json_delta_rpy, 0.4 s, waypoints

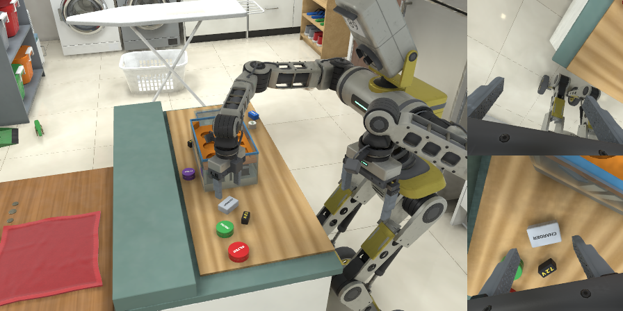R 529 -29 88, 0 0 -100, -87 -49 0, 74. L 331 318 250, 0 0 -100, 16 -99 0, 110. Base. Camera 864 890 871, -30 -77 -56, -93 37 -2

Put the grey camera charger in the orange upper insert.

{"right": {"position": {"x": 0.8, "y": 0.6, "z": -51.1}, "rotation": {"roll": 0.1, "pitch": -0.3, "yaw": 0.5}}, "left": {"position": {"x": -0.1, "y": 0.1, "z": 0.0}}}
